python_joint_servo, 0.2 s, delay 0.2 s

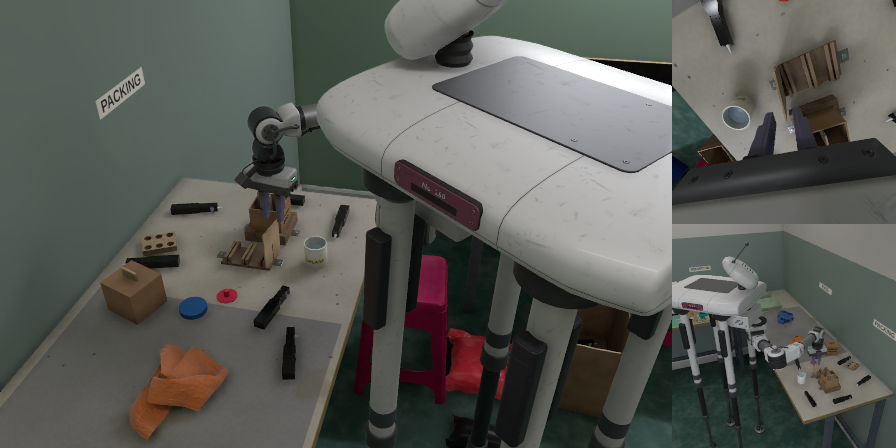R joints 55 99 -86 128 -80 88 -47, 610 66 124, 0 0 -100, 86 51 0, 24. Torso joints 615. Base. Camera -415 649 915, 66 -49 -57, -60 -80 -2
arm.servo_j([0.954, 1.728, -1.493, 2.235, -1.403, 1.532, -0.820])
arm.gripper.move(0.024)
torso.move(0.615)
base.move(0.000, 0.000, 0.000)

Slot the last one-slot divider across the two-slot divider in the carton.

arm.servo_j([0.948, 1.705, -1.544, 2.244, -1.454, 1.505, -0.809])
